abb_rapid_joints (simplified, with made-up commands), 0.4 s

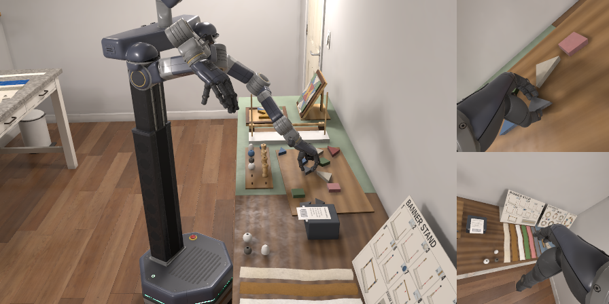R joints -8 107 63 75 -64 -101 -55, 545 -404 537, 3 0 -100, 100 -9 3, 96, tips 15 -12 123, 21 106 124, 4 106 125, -13 107 122, -28 104 102. L joints 28 53 -94 58 18 -59 85, 607 200 28, 0 0 -100, -87 -49 0, 28, tips 15 -25 124, 24 -68 126, 6 -68 125, -10 -40 66, -22 -39 60. Torso joints 757. Base. Camera 1225 -1439 1009, -48 75 -46, 85 52 -4
T_ROB_R: MoveAbsJ [-8.0,106.9,63.0,74.7,-64.3,-100.9,-55.2], v10, fine, tool0;
T_ROB_R: g_MoveTo 96.0;
T_ROB_R: Set_thumb [15.0,-12.1,123.1];
T_ROB_R: Set_index [21.1,105.7,124.2];
T_ROB_R: Set_middle [4.0,106.3,125.3];
T_ROB_R: Set_ring [-12.5,106.7,121.6];
T_ROB_R: Set_little [-28.1,104.4,102.2];
T_ROB_L: MoveAbsJ [28.4,52.6,-93.6,58.1,18.1,-59.0,85.1], v10, fine, tool0;
T_ROB_L: g_MoveTo 27.5;
T_ROB_L: Set_thumb [15.4,-25.5,124.3];
T_ROB_L: Set_index [23.7,-67.7,125.5];
T_ROB_L: Set_middle [6.2,-68.3,125.1];
T_ROB_L: Set_ring [-9.7,-40.2,66.0];
T_ROB_L: Set_little [-21.6,-38.8,59.9];
Set_torso [756.9];
Set_base [0.0,0.0,0.0];

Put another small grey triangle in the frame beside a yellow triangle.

T_ROB_R: Set_thumb [14.9,-12.0,123.1];
T_ROB_L: g_MoveTo 10.5;
T_ROB_L: Set_thumb [15.3,-32.0,123.1];
T_ROB_L: Set_index [23.7,-63.9,125.5];
T_ROB_L: Set_middle [6.2,-65.6,124.8];
T_ROB_L: Set_ring [-9.7,-40.3,64.5];
T_ROB_L: Set_little [-20.6,-38.8,58.4];
